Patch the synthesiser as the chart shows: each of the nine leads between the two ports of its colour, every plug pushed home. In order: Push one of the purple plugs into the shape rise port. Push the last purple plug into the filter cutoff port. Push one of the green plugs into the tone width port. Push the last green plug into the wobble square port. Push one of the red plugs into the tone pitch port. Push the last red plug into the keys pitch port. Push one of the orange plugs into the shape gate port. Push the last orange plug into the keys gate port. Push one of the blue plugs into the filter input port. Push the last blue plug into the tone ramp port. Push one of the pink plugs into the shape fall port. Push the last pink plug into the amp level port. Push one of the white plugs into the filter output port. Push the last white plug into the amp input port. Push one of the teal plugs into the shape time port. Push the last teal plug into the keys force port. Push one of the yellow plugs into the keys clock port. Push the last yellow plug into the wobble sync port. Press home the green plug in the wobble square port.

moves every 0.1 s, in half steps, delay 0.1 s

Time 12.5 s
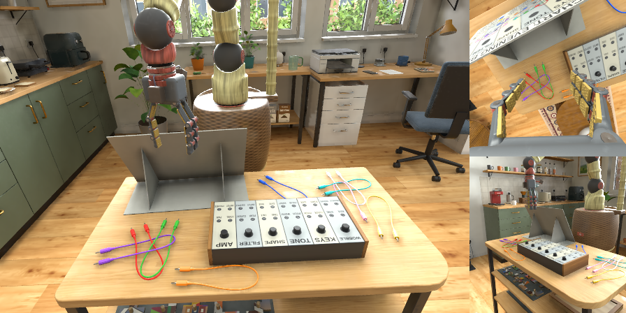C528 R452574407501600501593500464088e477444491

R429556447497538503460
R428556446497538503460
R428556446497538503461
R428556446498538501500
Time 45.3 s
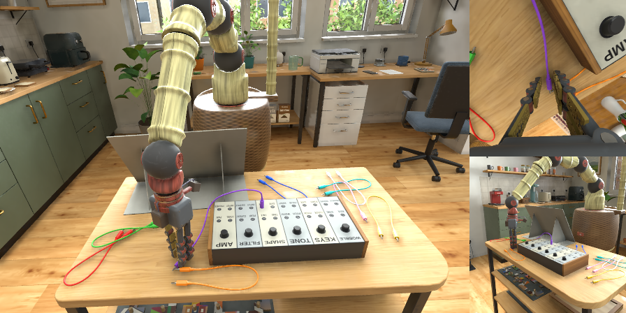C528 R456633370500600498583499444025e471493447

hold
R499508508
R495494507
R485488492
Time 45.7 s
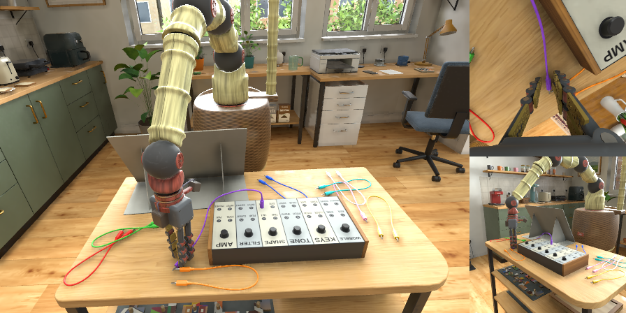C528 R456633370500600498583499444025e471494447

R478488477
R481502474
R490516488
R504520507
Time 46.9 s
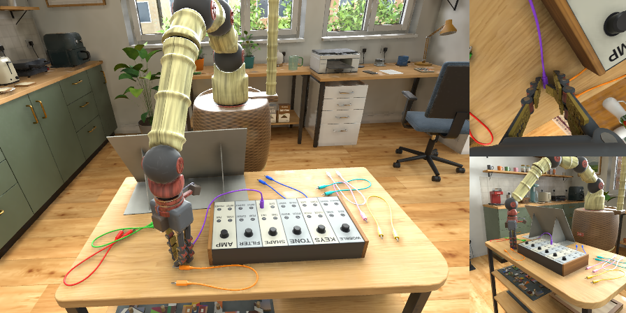C528 R455635369500600499583500444024e471495447

R505502525
R505500527
R504500523
R503502516
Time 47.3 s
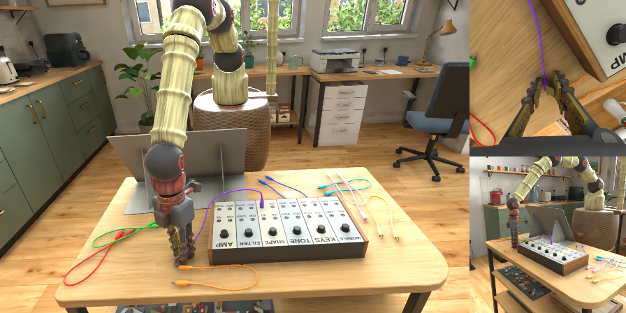C528 R456635373500600499583500444023e472493448

R502502509
hold
R502500506
R501500507502500499490
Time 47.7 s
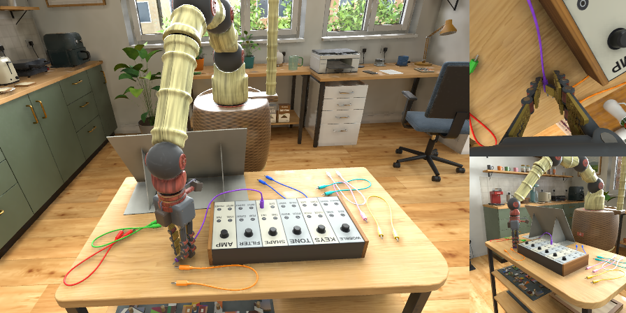C528 R456636374500600499582500443023e472492448

R500500513502500499490
R499500517502502499490
hold
hold
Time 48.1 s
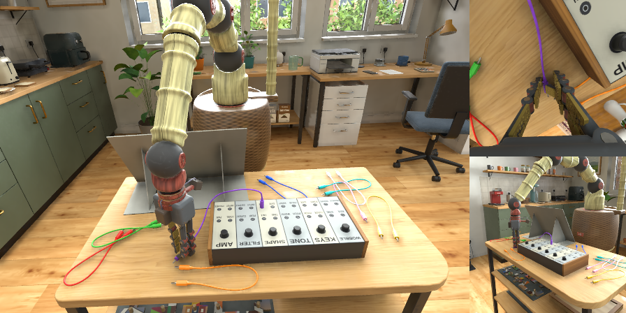C528 R456636375500600500582500443023e471492449

hold
R501502504500500500484
hold
hold
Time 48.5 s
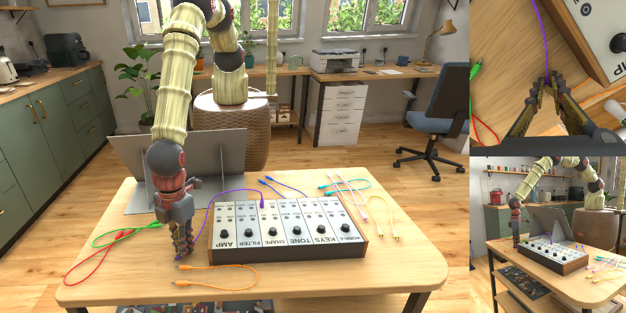C528 R456635376500600499582500443014e471491449

hold
hold
hold
hold
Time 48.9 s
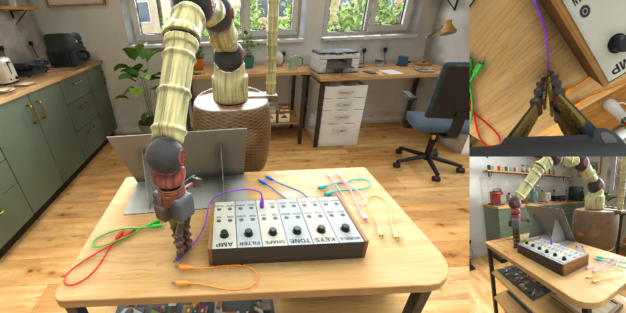C528 R456634376500600499582500443000e471491449

hold
hold
hold
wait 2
R498498501500500500500
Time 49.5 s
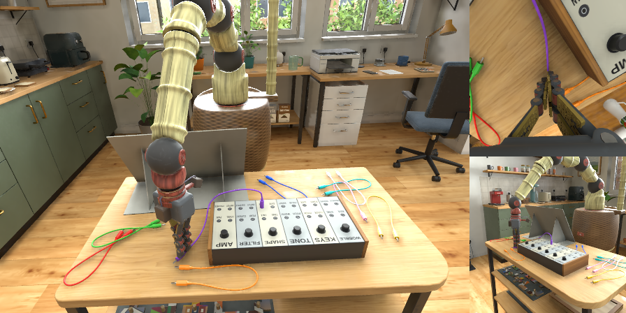C528 R456634375500600499582500443000e471491449

hold
hold
R500498503
hold
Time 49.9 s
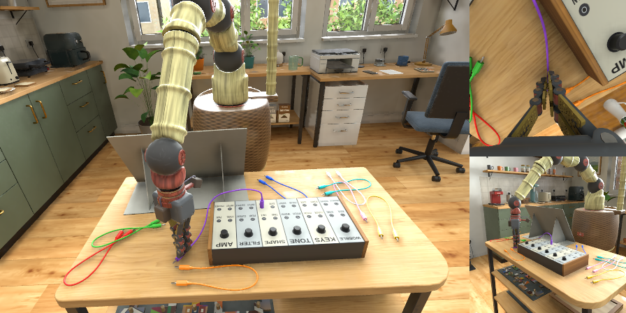C528 R456634375500600499582500443001e471490449

R500496503
hold
hold
hold
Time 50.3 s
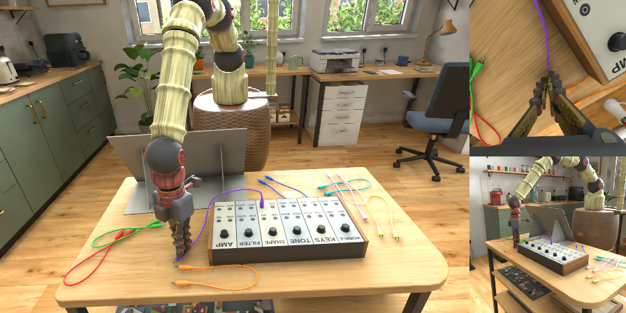C528 R455634375500600499582500443002e471490449

R501498502500500500523
hold
hold
hold
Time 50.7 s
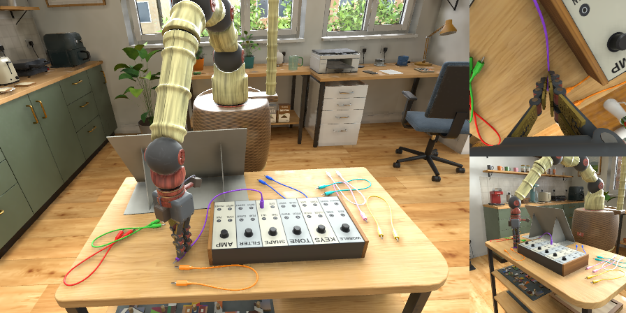C528 R455634375500600499582500443003e471490449

hold
hold
hold
hold
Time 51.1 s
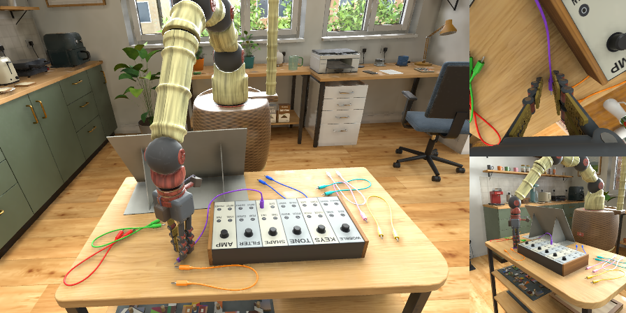C528 R456634375500600499582500443025e471490449

hold
hold
hold
hold
